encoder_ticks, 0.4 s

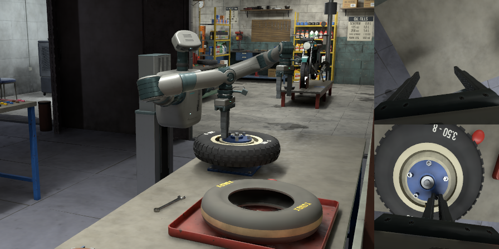R joints 124 73 -110 126 -75 95 -126, 439 -395 913, 0 0 -100, -3 -100 0, 12. L joints 113 46 -89 104 -69 103 -134, 554 259 1014, 0 -1 -100, -24 -97 1, 114. Torso joints 543. Base. Camera 1076 -2226 1354, -40 89 -20, 91 41 0
3458,2878,802,3483,1197,3126,614,12,3337,2576,1040,3232,1259,3222,525,114,543,0,0,2048

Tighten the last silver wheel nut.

3483,2875,770,3483,1199,3117,1295,0,3337,2576,1040,3232,1259,3221,525,114,543,0,0,2048
